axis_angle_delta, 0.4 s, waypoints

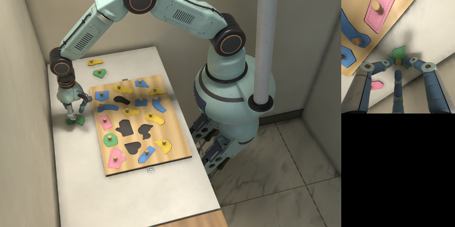R 555 -4 44, -1 0 -100, 97 25 -1, 26, tips 0 -20 147, 19 11 146, -18 10 147. Base. Camera 462 1026 1103, -18 -65 -74, -96 27 0

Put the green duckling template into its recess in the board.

position: 0.0 0.0 -2.0; gripper: 1.1; thumb: 0.0 0.8 0.0; index: -0.5 -0.3 0.0; middle: 0.7 -0.4 -0.1
